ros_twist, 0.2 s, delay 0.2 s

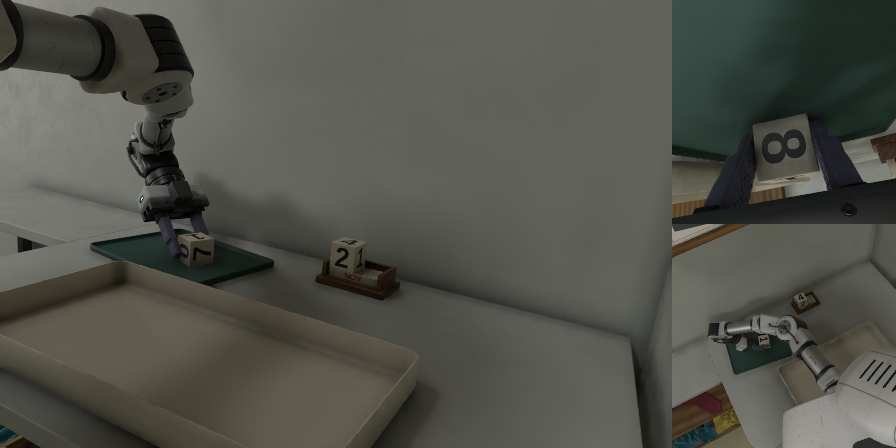R 756 203 24, -10 -71 -70, 99 -15 0, 46. Base. Camera 203 -515 299, 78 58 -23, 61 -79 10

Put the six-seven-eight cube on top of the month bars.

twist: {linear: {x: 0.007, y: -0.017, z: 0.060}, angular: {x: -0.03, y: -0.26, z: -0.24}}
gripper: {position: 0.035}
cmd_vel: {linear: {x: 0.000, y: 0.000}, angular: {z: 0.00}}
